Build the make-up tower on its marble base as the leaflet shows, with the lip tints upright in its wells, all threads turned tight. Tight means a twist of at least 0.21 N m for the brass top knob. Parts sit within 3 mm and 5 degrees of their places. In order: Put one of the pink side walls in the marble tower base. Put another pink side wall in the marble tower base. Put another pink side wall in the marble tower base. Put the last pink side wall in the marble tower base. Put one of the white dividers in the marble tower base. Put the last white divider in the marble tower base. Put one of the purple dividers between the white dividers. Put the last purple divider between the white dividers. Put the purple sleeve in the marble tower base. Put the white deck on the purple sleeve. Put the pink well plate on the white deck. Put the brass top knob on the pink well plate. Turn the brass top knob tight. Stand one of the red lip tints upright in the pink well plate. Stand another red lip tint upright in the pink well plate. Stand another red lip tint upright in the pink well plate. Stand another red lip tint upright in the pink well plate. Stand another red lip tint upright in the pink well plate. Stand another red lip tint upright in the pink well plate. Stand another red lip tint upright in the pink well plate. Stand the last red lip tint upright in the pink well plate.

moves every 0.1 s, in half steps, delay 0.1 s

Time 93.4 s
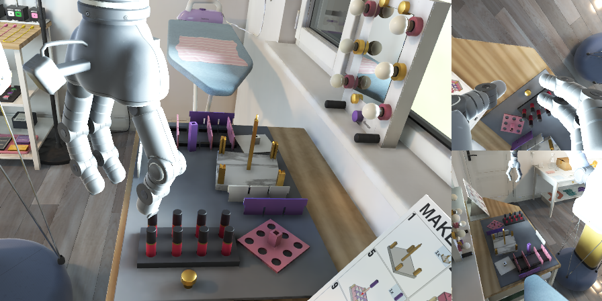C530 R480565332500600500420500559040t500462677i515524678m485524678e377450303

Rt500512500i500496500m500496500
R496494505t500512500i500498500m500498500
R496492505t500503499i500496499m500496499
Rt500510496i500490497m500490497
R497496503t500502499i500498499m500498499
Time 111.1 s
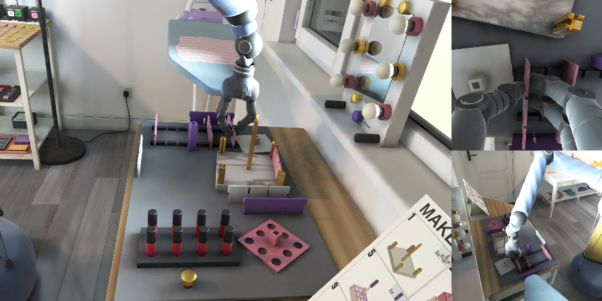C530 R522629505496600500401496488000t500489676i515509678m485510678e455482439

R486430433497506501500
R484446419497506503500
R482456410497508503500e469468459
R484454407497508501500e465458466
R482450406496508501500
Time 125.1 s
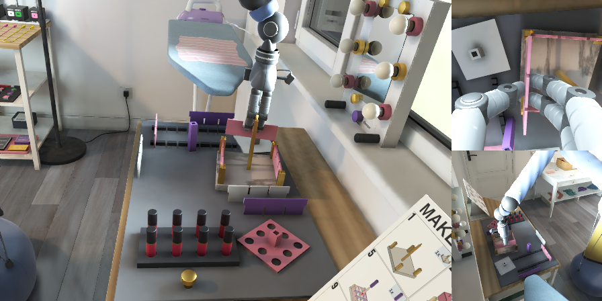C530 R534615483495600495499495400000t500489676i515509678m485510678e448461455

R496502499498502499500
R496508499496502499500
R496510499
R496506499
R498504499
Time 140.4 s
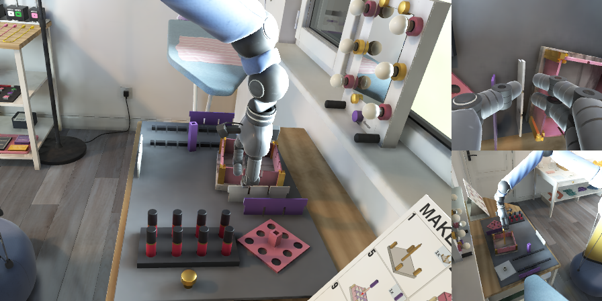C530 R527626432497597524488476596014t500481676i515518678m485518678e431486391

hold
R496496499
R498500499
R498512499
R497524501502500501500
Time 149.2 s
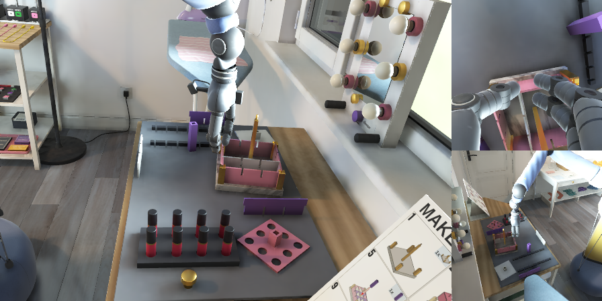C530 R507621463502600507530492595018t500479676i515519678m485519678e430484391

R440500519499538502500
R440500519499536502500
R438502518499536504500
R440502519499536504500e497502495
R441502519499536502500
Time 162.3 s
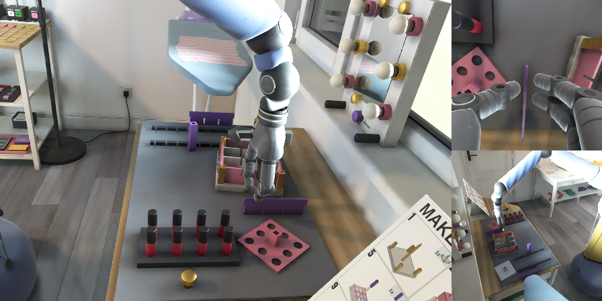C530 R534627422499600504488496599017t500479676i515519678m485519678e436486399

R498508499
R497520501
R497528501
R497526501e515526507
R496514499e513520506
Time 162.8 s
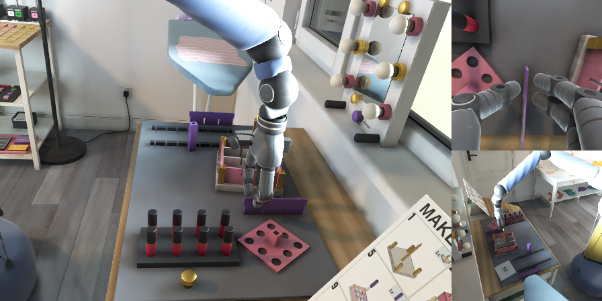C530 R535633422499600505488495599017t500479676i515519678m485519678e438489399

hold
hold
Rt500503500i500497500m500496500
Rt500504500i500496500m500495500
Rt500504500i500496500m500495500
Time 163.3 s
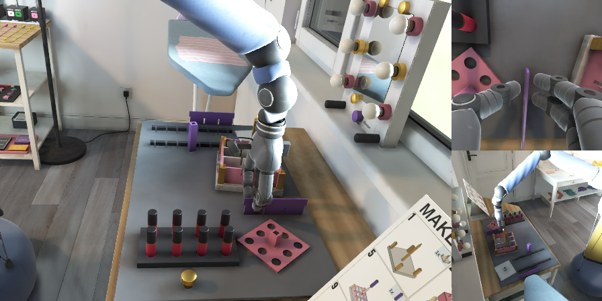C530 R534633422499600504488496599013t500481676i515517678m485517678e438489399

Rt500504500i500496500m500495500
Rt500504500i500496500m500495500
Rt500504500i500496500m500495500
Rt500504500i500496500m500494500
Rt500504500i500496500
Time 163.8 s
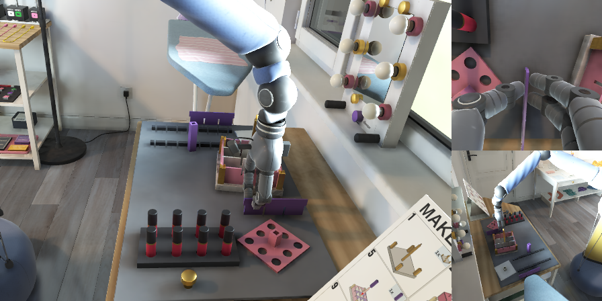C530 R534633422499600504488496599002t500487676i515512678m485511679e438489399

Rt500499500i500495500m500500499
Rt500501500i500499500m500497499
Rt500507497i500496498m500493497
Rt500515494i500492496m500488496
Rt500519491i500488494m500485494
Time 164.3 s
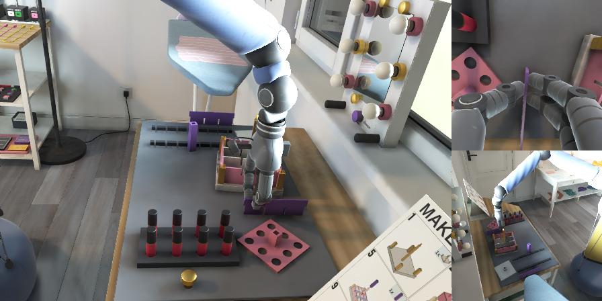C530 R534633422499600504488496599000t500487677i515510678m485509678e438489399

hold
hold
R496474501i500488495
R490454499500496500500
R467444498498484499500
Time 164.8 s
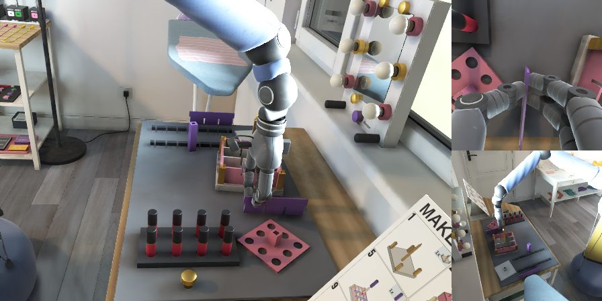C530 R534629421499600504487496599000t500488676i515510678m485509678e437486399

R439450495498472499500
R425456493498464499500
R423464490498462499500
R425468491500462500500
R428468494499462502500
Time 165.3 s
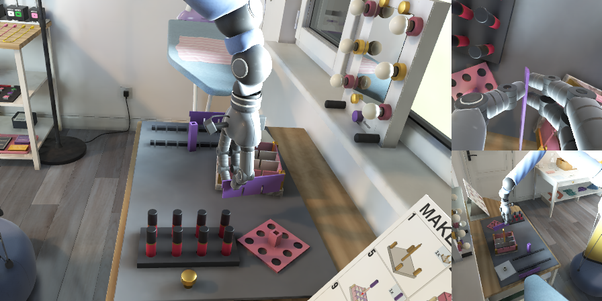C530 R516619420500600502457498590000t500488676i515510678m485509678e425467397

R435470498499462502500
R448472505497462501500
R464476514499462502500
R479480521499462502500
R493484527499462502500e514486534
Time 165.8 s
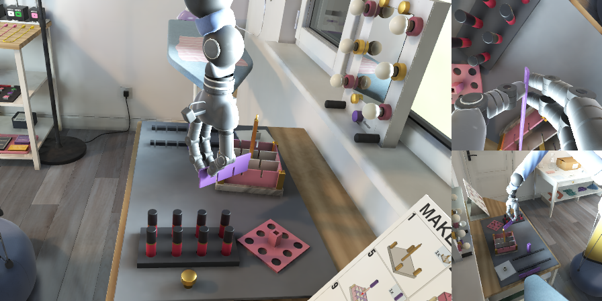C530 R505613422498600500428499569000t500488676i515510678m485509678e418456400

R504486533499464502500
R516490541499464502500
R531492548500462500500
R538496552500462500500
R544498554500462500500
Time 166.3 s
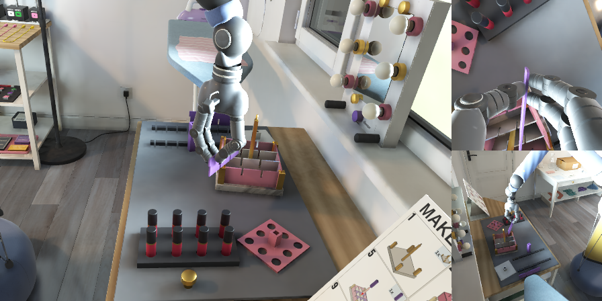C530 R511611433497600499408498540000t500488676i515510678m485509678e425454412

R547498557500462500500
R547498557500464500500
R546496554500464500500
R544498552500464500500e547516570
R533506542500472500500e541520557
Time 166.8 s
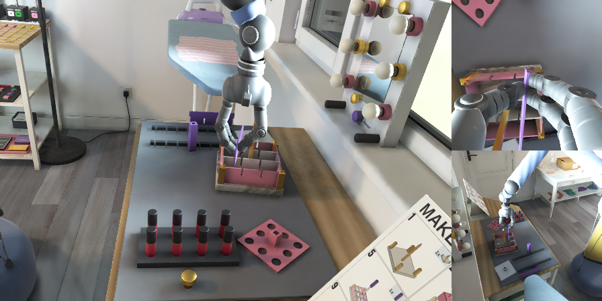C530 R524612448496600497400496507000t500488676i515510678m485509678e436456429

R521512528500482500500e531526533
R509508511
R499500502501498498500
hold
hold
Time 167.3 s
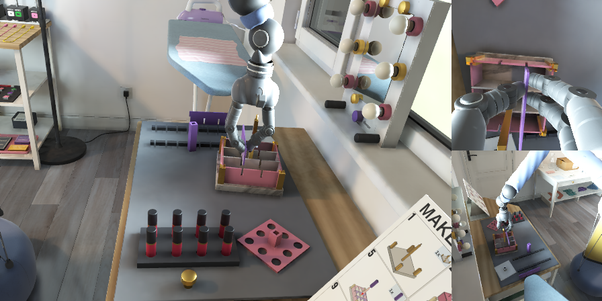C530 R527614452497600496400496498000t500488676i515510678m485509678e439458433

R498498499502500501500
R498502499503498503500
R498506499
R498506499502500501500
R497504501
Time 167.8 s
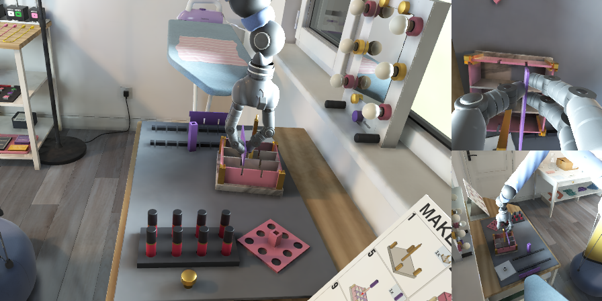C530 R527616452495600498400495497000t500488676i515510678m485509678e440460433

R497500503
R496502501504500499500
R497508497508500501500
R497516495
R497520495
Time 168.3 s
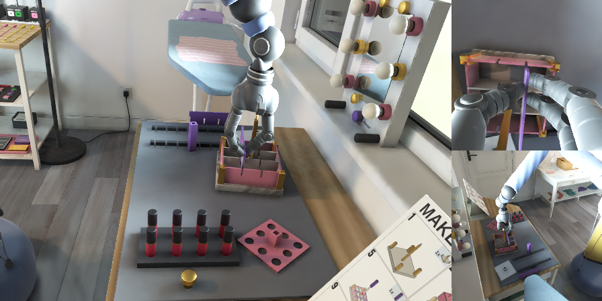C530 R527618451495600502400495497000t500488676i515510678m485509678e441462429

R496518499
R497512501
R496506501
R496502501
R498498499
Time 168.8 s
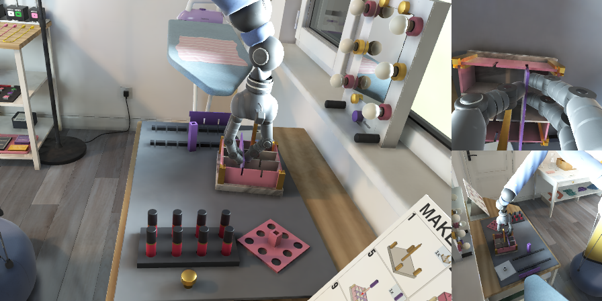C530 R527622451495600502400495497000t500488676i515510678m485509678e442465429

R499498497
R498500499
R496500501
R496500501
hold
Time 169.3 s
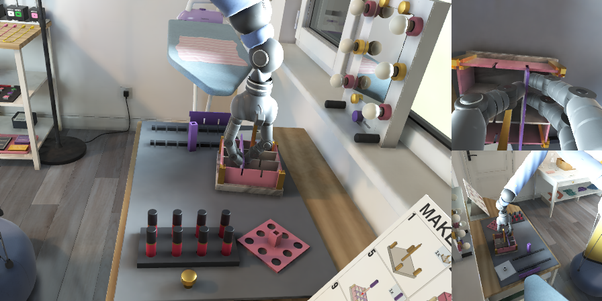C530 R527623451495600502400495497000t500488676i515510678m485509678e442465429

R498498499
R500498500
R497500501
R496502501
hold
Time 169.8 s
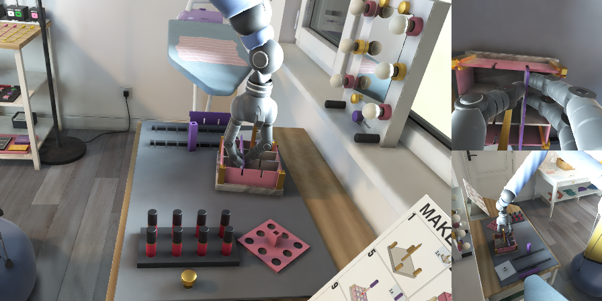C530 R527624451495600502400495497000t500488676i515510678m485509678e443466429

R498498499
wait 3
Rt500509496i500494497m500493497
Rt500499500i500499500m500499500
Rt500498500i500502500m500501500
Rt500497500i500503500m500503500
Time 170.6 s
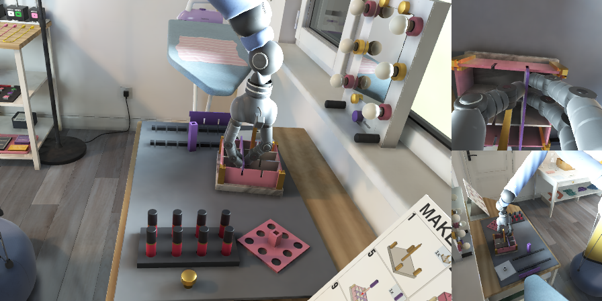C530 R527625451495600502400495497001t500486677i515511678m485510679e443466429

Rt500497500i500504500m500504500
Rt500495499i500506500m500509499
Rt500496500m500507499
hold
Rm500501500
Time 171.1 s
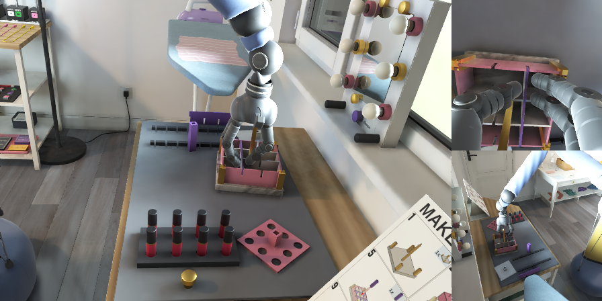C530 R527625451495600502400495497013t500481676i515517678m485518678e443466429

hold
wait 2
R483482507500506500500t500498500i500502500m500502500
R468466515500514500500
R450442526499522497500
R439430533498530499500
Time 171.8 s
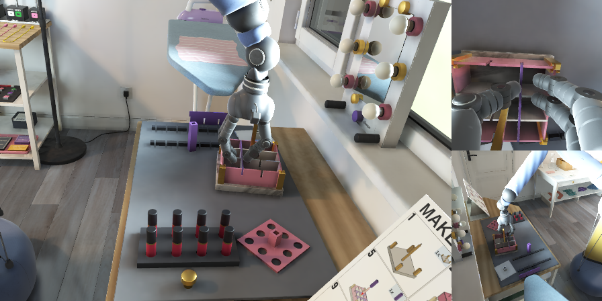C530 R523620453495600502400495505017t500479677i515519678m485519678e438461425

R437436545500534500500
R446454556499536502500e483482488
R460480567499536502500e502502501
R472500575499538502500
R475512578499538502500
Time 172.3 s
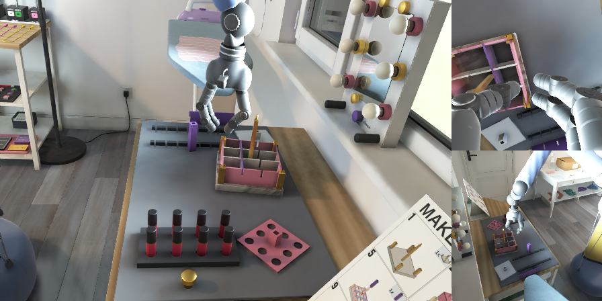C530 R510609468497600502407496536018t500479677i515519678m485519678e433456422

R477512579500536500500
R476514581500536500500
R476514583500536500500
R478514583500536500500
R478514581500536500500e535532528
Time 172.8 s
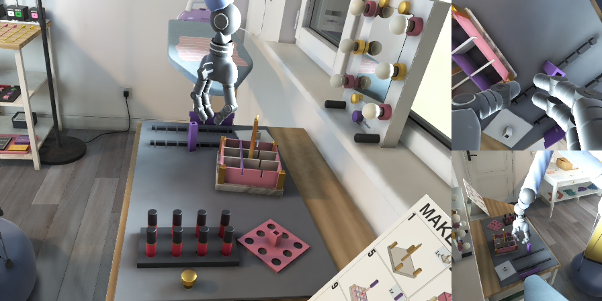C530 R504614490497600502425497566018t500479677i515519678m485519678e440464425

R478516581502536501500e534530532
R478514581502536501500
R476514581500536500500
R478514581500536500500
R476514581502536501500
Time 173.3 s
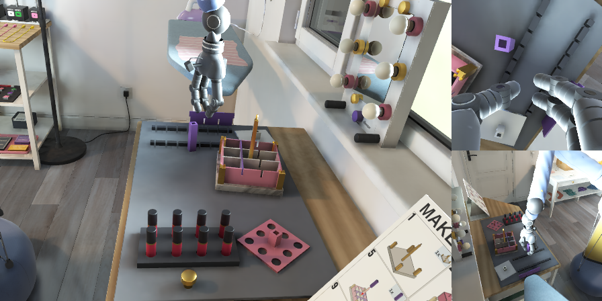C530 R499619512498600502451497587018t500479677i515519678m485519678e448469437

R477514579503538499500
R478514581503538499500
R480516577502534501500
R483520560502526501500
R489522534502516501500
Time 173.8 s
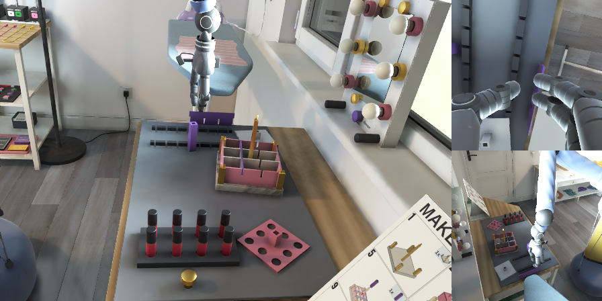C530 R494624533499600503482497598018t500479677i515519678m485519678e454474450

R493512515
R495500503503502499500
hold
hold
R499510502
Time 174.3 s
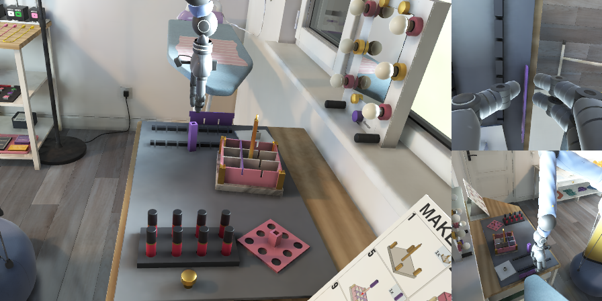C530 R493626536500600504487496599018t500479677i515519678m485519678e455476451

R500522500
R500526500
R498524499
R496512499
hold
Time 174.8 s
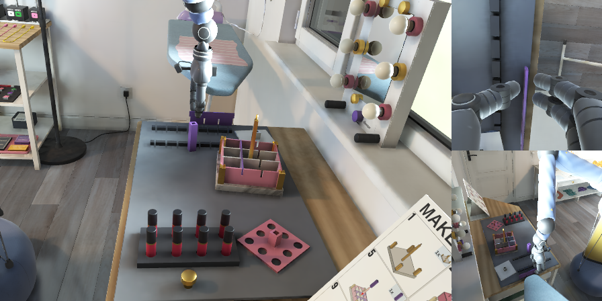C530 R493633536500600504487496599018t500479677i515519678m485519678e456479453

R498496499
Rt500504500i500496500m500496500
Rt500505500m500495500
Rt500505500i500495500m500495500
Rt500505500i500495500m500495500
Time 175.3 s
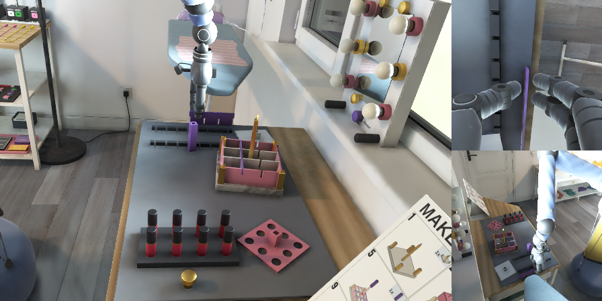C530 R493633536500600504487496599011t500483677i515516678m485516678e457479453

Rt500505500i500495500m500495500
Rt500505500i500495500m500495500
Rt500505500i500495500m500495500
Rt500501500i500499500m500499500
Rt500506497i500496498m500495498
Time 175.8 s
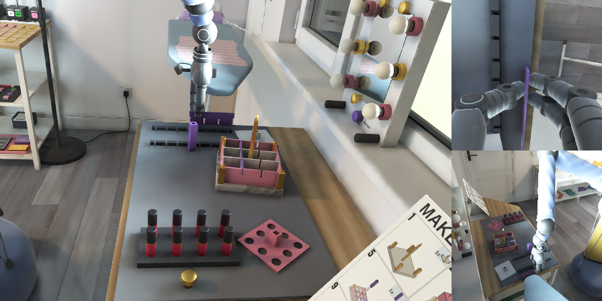C530 R493633536500600504487496599001t500487677i515511679m485511679e456479453

Rt500513493i500491495m500490495
Rt500518491i500487494m500487494
Rt500516492m500487494
Rt500516492
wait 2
R498474499
